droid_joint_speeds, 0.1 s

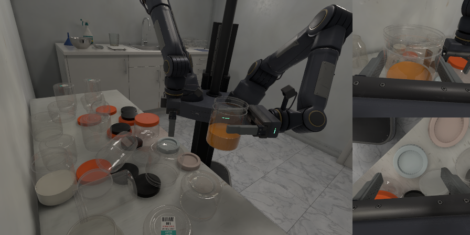R joints 0 29 10 118 143 -43 -62, 391 -171 105, 0 0 -100, 98 18 0, 110. L joints 0 48 -5 95 83 70 36, 539 0 230, 17 -98 -7, -98 -17 1, 90. Torso joints 488. Camera 1009 -85 449, -89 -10 -44, -16 98 9

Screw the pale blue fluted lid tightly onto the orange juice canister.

[0.00, 0.02, -0.01, 0.01, -0.02, 0.03, 0.02, 0.00, 0.00, 0.00, 0.00, 0.00, 0.00, 0.00, 0.00, 0.26, 0.000]
